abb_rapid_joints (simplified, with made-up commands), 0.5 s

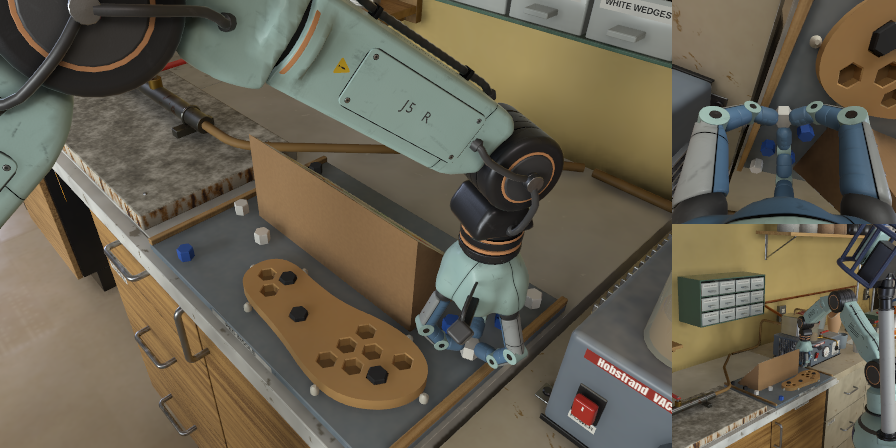R joints 35 36 84 5 54 -107, 453 -328 36, 0 0 -100, 35 94 -1, 14, tips 0 -16 132, 13 7 132, -13 7 132. Torso joints 271. Base. Camera 17 -454 554, 64 46 -62, 57 -82 -2
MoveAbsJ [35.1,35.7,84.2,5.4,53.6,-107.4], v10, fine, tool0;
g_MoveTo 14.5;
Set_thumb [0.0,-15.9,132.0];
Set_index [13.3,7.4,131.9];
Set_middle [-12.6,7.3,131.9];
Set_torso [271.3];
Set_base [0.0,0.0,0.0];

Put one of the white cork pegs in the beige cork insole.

MoveAbsJ [37.0,28.2,93.6,5.8,51.7,-102.1], v150, fine, tool0;
g_MoveTo 0.0;
Set_thumb [0.0,-11.9,128.9];
Set_index [7.3,3.4,127.8];
Set_middle [-6.6,3.3,127.9];
Set_base [-0.1,-0.1,0.0];
